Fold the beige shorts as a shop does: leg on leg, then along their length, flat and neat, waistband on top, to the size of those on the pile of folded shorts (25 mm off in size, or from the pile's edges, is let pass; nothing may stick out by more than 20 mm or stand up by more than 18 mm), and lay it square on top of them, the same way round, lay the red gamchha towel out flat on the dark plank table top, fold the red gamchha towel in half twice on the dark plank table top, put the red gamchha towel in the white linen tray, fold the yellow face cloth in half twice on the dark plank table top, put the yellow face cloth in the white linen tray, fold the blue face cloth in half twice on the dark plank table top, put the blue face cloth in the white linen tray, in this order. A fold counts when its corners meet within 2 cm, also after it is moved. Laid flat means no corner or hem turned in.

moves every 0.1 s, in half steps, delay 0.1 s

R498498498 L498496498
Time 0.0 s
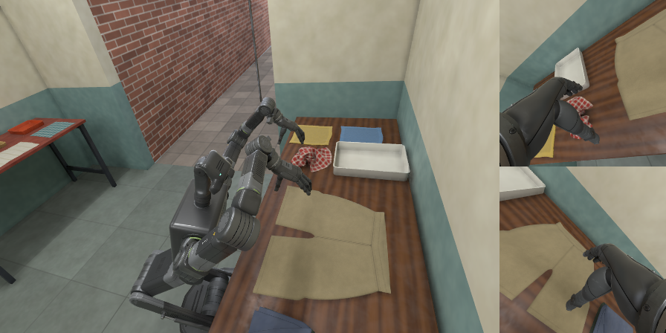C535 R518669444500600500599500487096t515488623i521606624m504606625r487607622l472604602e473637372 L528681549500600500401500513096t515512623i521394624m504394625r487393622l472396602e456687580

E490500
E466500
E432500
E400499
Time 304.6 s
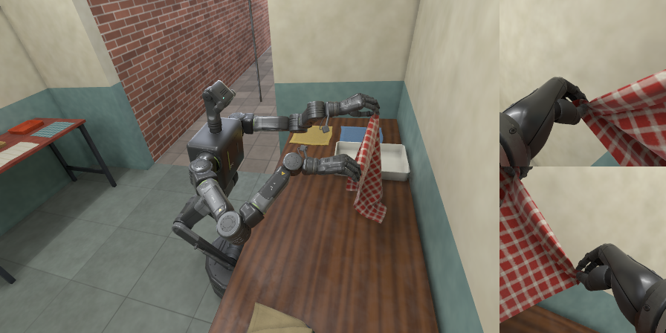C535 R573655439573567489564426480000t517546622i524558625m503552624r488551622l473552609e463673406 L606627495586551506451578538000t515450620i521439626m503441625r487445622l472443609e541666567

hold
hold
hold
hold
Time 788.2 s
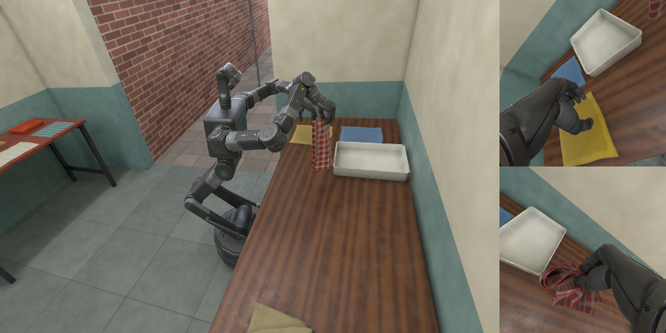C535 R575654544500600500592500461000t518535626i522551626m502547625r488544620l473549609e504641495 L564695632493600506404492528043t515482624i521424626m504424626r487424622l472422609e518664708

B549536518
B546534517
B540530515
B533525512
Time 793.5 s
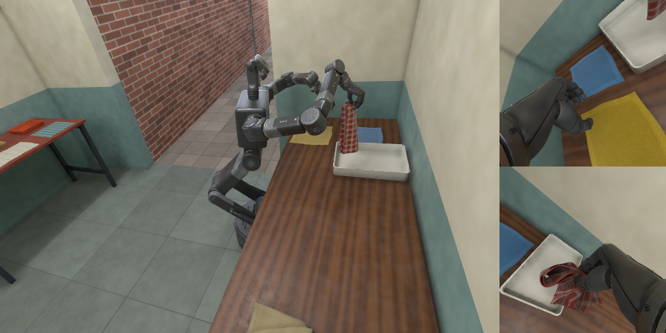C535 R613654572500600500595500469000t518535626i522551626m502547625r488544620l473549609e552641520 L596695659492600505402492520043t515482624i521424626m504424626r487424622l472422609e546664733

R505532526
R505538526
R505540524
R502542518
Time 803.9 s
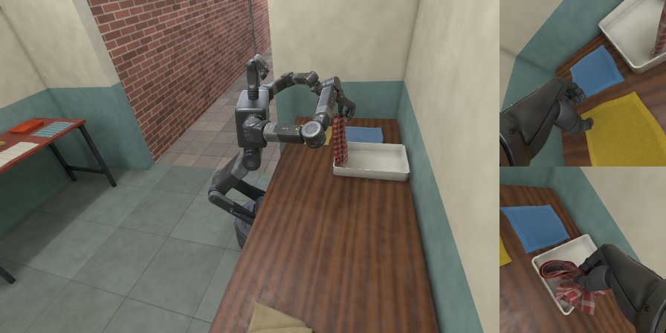C535 R604674582491600499598509515000t518535626i522551626m502547625r488544619l473549609e550654514 L596695659492600505402492520043t515482624i521424626m504424626r487424622l472422609e546663733

hold
hold
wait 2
R498500498
R502506498500502500500
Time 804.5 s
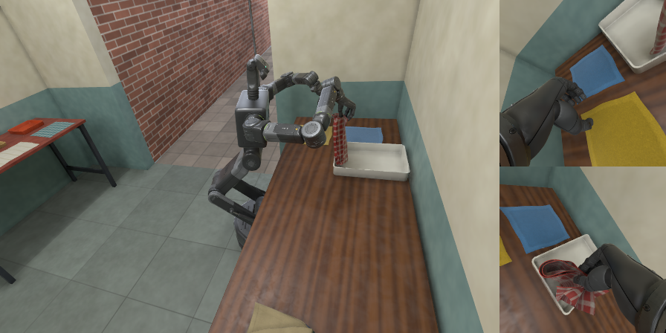C535 R604674582491600499598509515000t518535626i522551626m502547625r488544619l473549609e550654514 L596695659492600505402492520043t515482624i521424626m504424626r487424622l472422609e546663733

R507514495500504500500
R515520492500508502500
R521522492500512504500
R527518489498514504500
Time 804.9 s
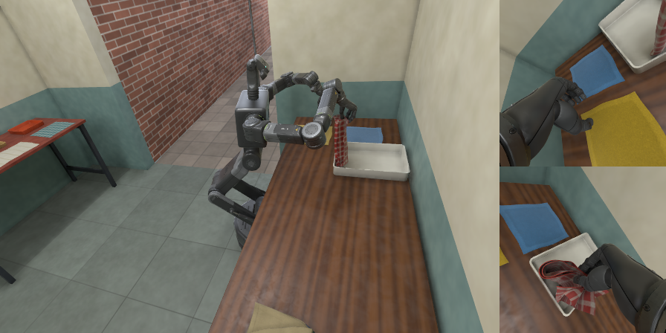C535 R606677581490599499599510512000t518535626i522551626m502547625r488544619l473549609e551655514 L596695659493600505402492520043t515482624i521424626m504424626r487424622l472422609e546663733

R529512489498516504500
R531508488500516504500
R531508488501516506500
R531512486501516506500
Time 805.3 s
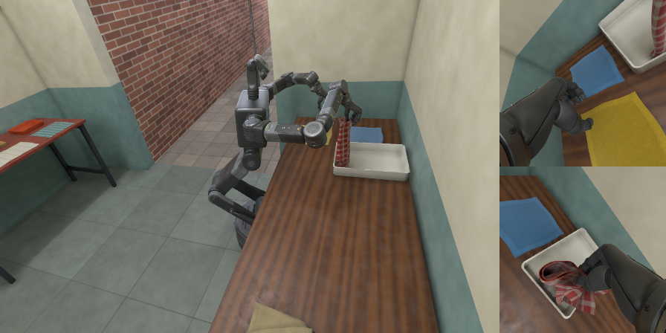C535 R613680579487599500599513501000t518535626i522551626m502547625r488544619l473549609e552656517 L596695659492600505402492520043t515482624i521424626m504424626r487424622l472422609e546663733

R531514486500516504500
R533518486500518504500
R533520486500518504500
R531522488500516504500
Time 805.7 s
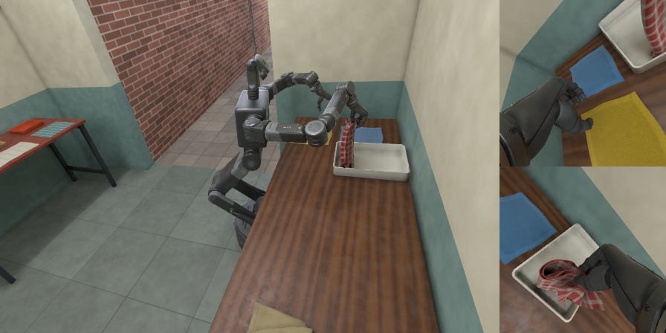C535 R619684577483598502598517490000t519535626i522551626m502547625r488544619l473549609e554657520 L596695659493600505402492520043t515482624i521424626m504424626r487424622l472422609e546663733

R531524486500514504500
R531524488500514504500
R531524488500512504500
R529524489500510502500e508502517
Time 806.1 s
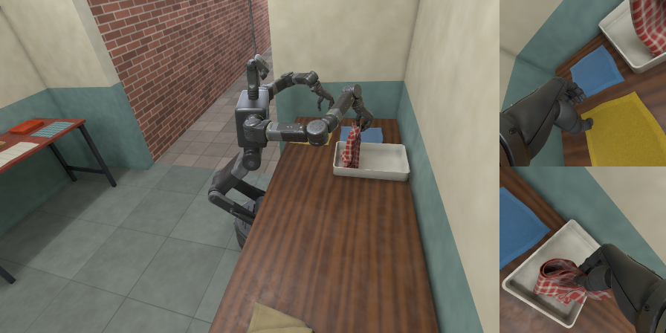C535 R626689575480598504596521480000t519535626i522551626m502547625r488544619l473549609e556658524 L596695659493600505402492520043t515482624i521424626m504424626r487424622l472422609e546663733

R529526487500510502500
R526528485500510502500
R527530487500508502500
R527532487500506500500
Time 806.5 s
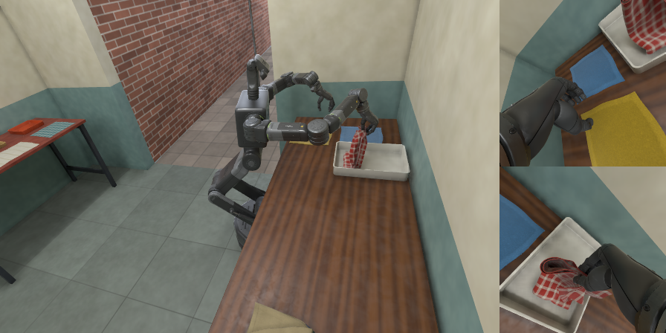C535 R632695573478597506594523474000t519535626i522551626m502547625r488544619l473549609e558659527 L596695659493600505402492520043t515482624i521424626m504424626r487424622l472422609e546663733

R525530487500506500500
R521526490
R513518492500502500500
R507510495500502500500
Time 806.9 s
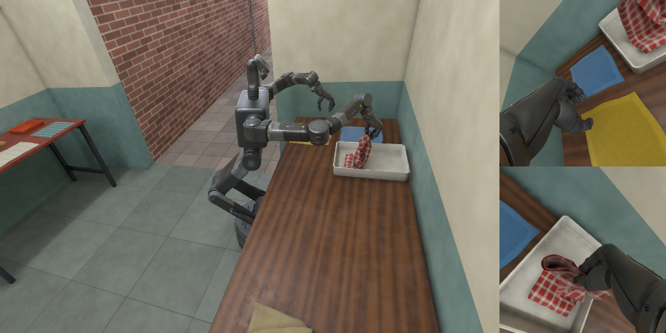C535 R637701571478597507593523471000t519535626i522551626m502547625r488544619l473549609e559662530 L596695659492600505402492520043t515482624i521424626m504424626r487424622l472422609e546663733

hold
R498498498
hold
hold
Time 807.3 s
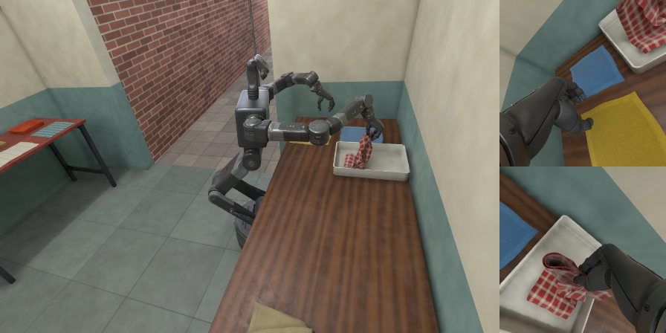C535 R637702571478597507593523470000t519535626i522551626m502547625r488544619l473549609e560662531 L596695659493600505402492520043t515482624i521424626m504424626r487424622l472422609e546663733

hold
hold
hold
hold
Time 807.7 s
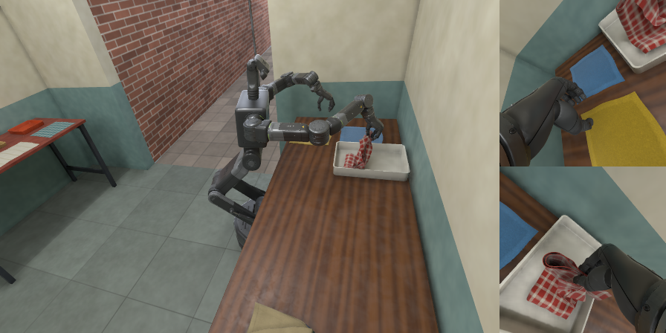C535 R637702571478597507593523470000t519535626i522551626m502547625r488544619l473549609e560663531 L596695659492600505402492520043t515482624i521424626m504424626r487424622l472422609e546663733

hold
hold
hold
hold
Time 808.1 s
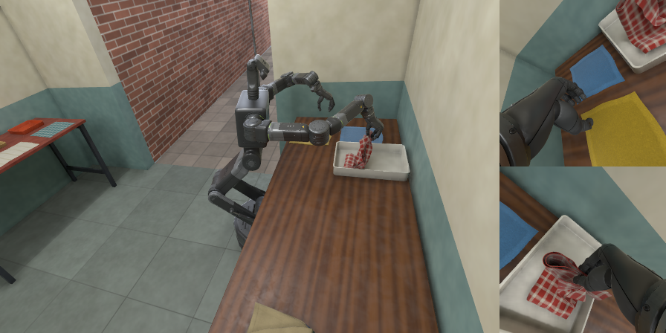C535 R637702571478597507593523470000t519535626i522551626m502547625r488544619l473549609e560663531 L596695659492600505402492520043t515482624i521424626m504424626r487424622l472422609e546663733

hold
hold
hold
hold
R504502496
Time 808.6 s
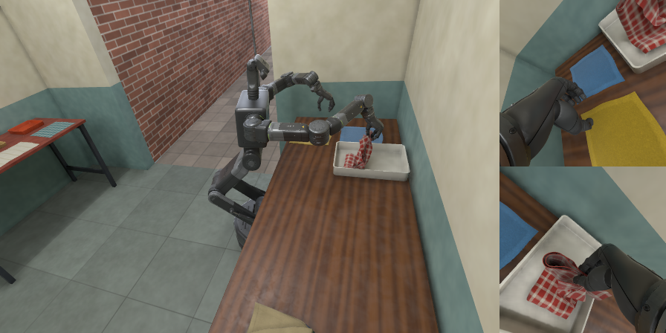C535 R637702571478597507593523470000t519535626i522551626m502547625r488544619l473549609e560663531 L596695659492600505402492520043t515482624i521424626m504424626r487424622l472422609e546663733

R509508493
R517518490502500498500
R523522487500500496500
R526524485499500494500
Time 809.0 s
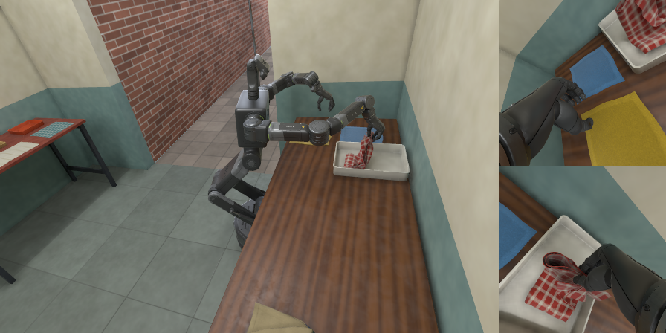C535 R639704570478597507593523471000t519535626i522551626m502547625r488544619l473549609e560663532 L596695659493600505402492520043t515482624i521424626m504424626r487424622l472422609e546663733

R526524485499500492500
R526526485499500492500
R525526487497500492500
R525526487497500492500
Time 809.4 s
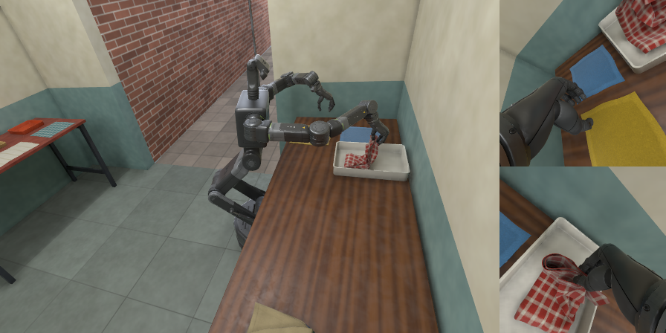C535 R645709567482598506594519471000t519535626i522551626m502547625r488544619l473549609e561666534 L596695659492600505402492520043t515482624i521424626m504424626r487424622l472422609e546663733

R524526485497500490500
R524526485497500490500
R524526485497502488500
R525526487496502486500
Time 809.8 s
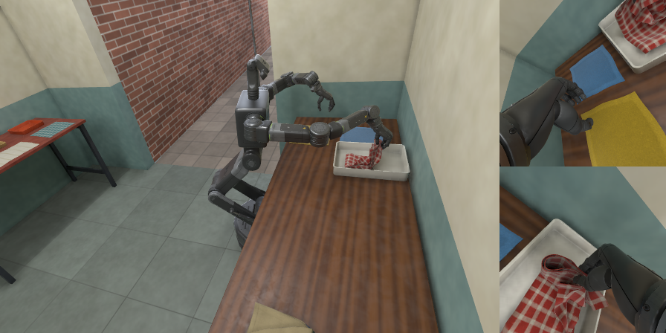C535 R651715565487599504595513470000t519535626i522551626m502547625r488544619l473549609e561669537 L596695659493600505402492520043t515482624i521424626m504424626r487424622l472422609e546663733

R524526485496500486500
R523526487496500486500
R522526485496500484500
R519520490496500486500
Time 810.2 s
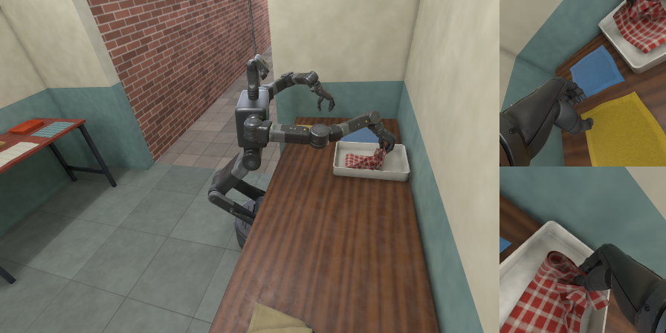C535 R656720562496600502595505470000t519535626i522551626m502547625r488544619l473549609e561672538 L596695659493600505402492520043t515482624i521424626m504424626r487424622l472422609e546663733

R513516490497500490500
hold
hold
R498496498500500498500
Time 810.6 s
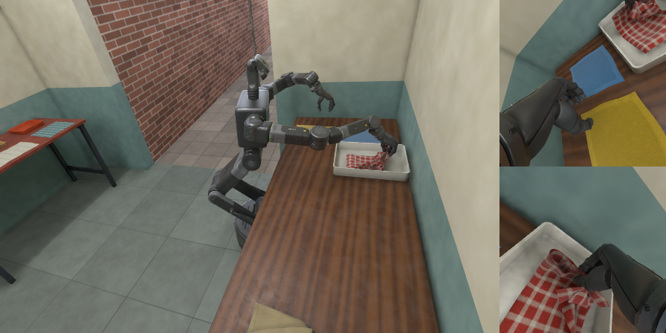C535 R660724561502600500595498470000t519535626i522551626m502547625r488544619l473549609e561674539 L596695659492600505402492520043t515482624i521424626m504424626r487424622l472422609e546663733

hold
R498498498
hold
hold
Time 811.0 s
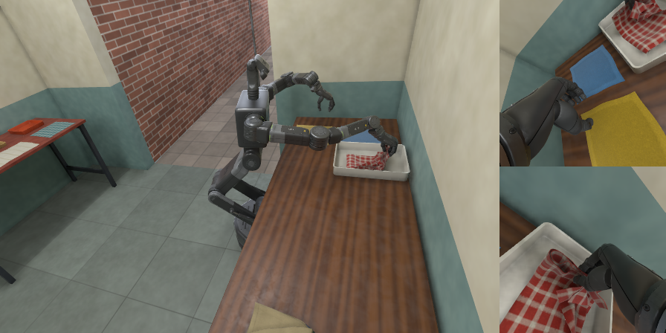C535 R660724561503600499595497470000t519535626i522551626m502547625r488544619l473549609e561674538 L596695659492600505402492520043t515482624i521424626m504424626r487424622l472422609e546663733

R490486501502500504500
R482474504503500508500e501480494
R473456509503500512500
R463448512504500516500
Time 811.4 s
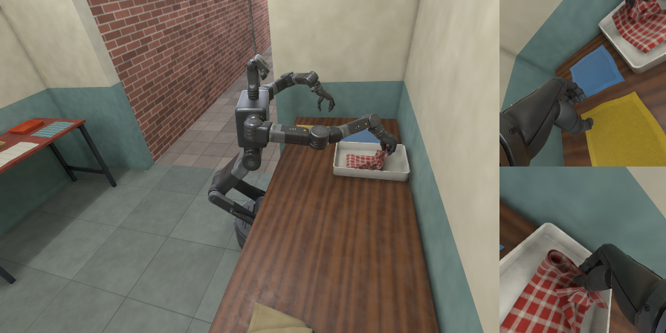C535 R658721561500600501595500470000t519535626i522551626m502547625r488544619l473549609e561673538 L596695659492600505402492520043t515482624i521424626m504424626r487424622l472422609e546663733

R459438513506500515500
R457440513504500514500
R457440513503498512500
R455440513503496510500
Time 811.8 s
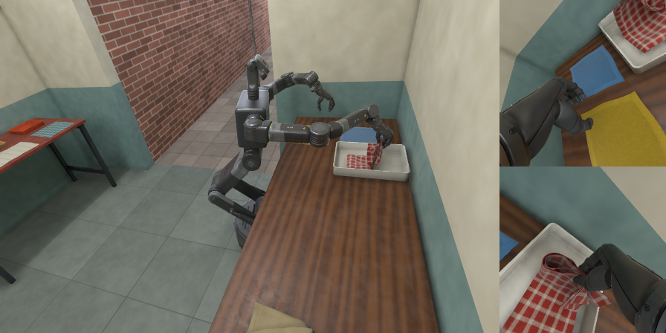C535 R650710564490599503595510470000t519535626i522551626m502547625r488544619l473549609e561667534 L596695659493600505402492520043t515482624i521424626m504424626r487424622l472422609e546663733

R457442511503494508500
R455442511501492508500
R455442513501492506500e492470481
R455440513502490504500
